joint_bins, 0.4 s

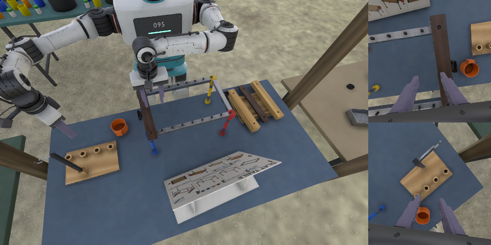R joints 90 64 -71 84 88 -109 68, 474 -433 252, -1 0 -100, -74 -68 1, 46. L joints 101 -3 -85 79 100 -96 85, 412 -87 250, 0 -1 -100, 5 -100 1, 56. Torso joints 386. Base. Camera 880 -90 854, -48 15 -86, 25 97 3

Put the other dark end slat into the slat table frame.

128 128 128 128 128 128 128 92 124 189 134 191 129 122 133 112 128 128 128 128
